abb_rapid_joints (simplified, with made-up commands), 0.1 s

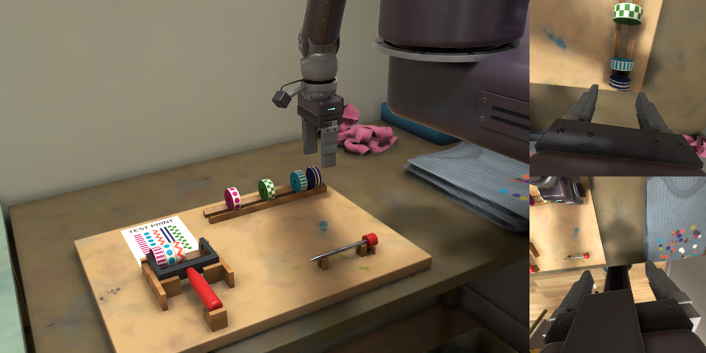R joints -20 16 23 121 0 20 20, 339 -89 314, 0 0 -100, 0 -100 0, 94. L joints -22 76 15 55 0 35 -76, 521 2 103, 0 0 -100, 99 -14 0, 66. Torso joints 883. Base. Camera -295 588 529, 79 -44 -43, -51 -86 -4
T_ROB_R: MoveAbsJ [-19.9,15.6,23.2,121.2,-0.1,20.0,20.0], v10, fine, tool0;
T_ROB_R: g_MoveTo 94.0;
T_ROB_L: MoveAbsJ [-22.0,75.8,14.6,54.7,0.4,34.9,-76.2], v10, fine, tool0;
T_ROB_L: g_MoveTo 65.9;
Set_torso [883.0];
Set_base [0.0,0.0,0.0];

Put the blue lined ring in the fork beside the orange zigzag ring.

T_ROB_L: MoveAbsJ [-22.0,76.1,14.6,54.4,0.5,34.8,-76.2], v20, fine, tool0;
Set_base [-0.1,0.1,0.0];
